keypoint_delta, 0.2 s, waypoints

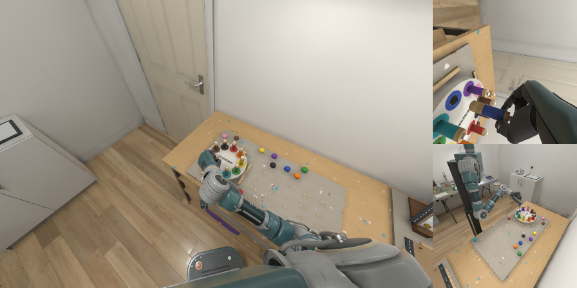R -3 547 353, 48 57 67, -81 0 58, 8, tips 15 31 124, 15 62 125, 7 45 63, -10 43 56, -22 42 51. Base. Camera 716, 0 78 63, 100 0 0

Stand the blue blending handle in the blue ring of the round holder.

R498540496496489512509489502t501511497i502489496m500500500r500500500l501499500 B500500500
